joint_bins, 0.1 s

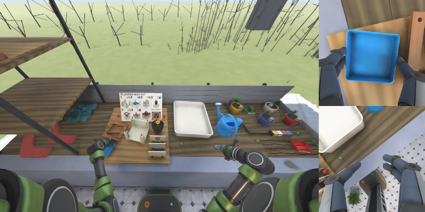R joints 48 -13 138 50 -106 91, 371 -390 256, 37 -18 -91, -55 -83 -6, 50, tips 0 -34 145, 12 33 146, -12 33 146. L joints 30 -4 95 23 -53 116, 481 452 46, 11 32 -94, 95 -32 0, 107, tips 0 62 145, 12 -62 147, -12 -63 147. Torso joints 840. Base. Head 0 46. Camera 113 0 928, 70 0 -72, 0 -100 0

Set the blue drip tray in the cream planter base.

128 128 128 128 128 128 101 128 128 128 128 128 128 128 128 128 128 132 139 133 105 121 186 128 128 128 128 128 128 128 128 128 128 128 128 128 128 128
